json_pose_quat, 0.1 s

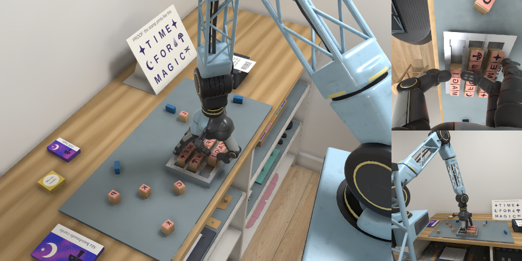R 471 -283 54, -2 -4 -100, 99 -14 -2, 18, tips 0 -23 158, 30 105 171, 0 18 160, -30 106 170. Base. Camera 199 599 996, 26 -69 -67, -94 -35 0
{"arm": {"position": [0.471, -0.283, 0.054], "rotation": [0.007, 0.755, 0.656, -0.020], "gripper": 0.018, "thumb": [0.000, -0.023, 0.158], "index": [0.030, 0.105, 0.171], "middle": [0.000, 0.018, 0.160], "ring": [-0.030, 0.106, 0.170]}, "base": [0.000, 0.000, 0.000]}

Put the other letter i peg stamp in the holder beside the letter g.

{"arm": {"position": [0.470, -0.285, 0.051], "rotation": [0.009, 0.755, 0.656, -0.011], "gripper": 0.003, "thumb": [0.000, -0.021, 0.157], "middle": [0.000, 0.015, 0.158]}}
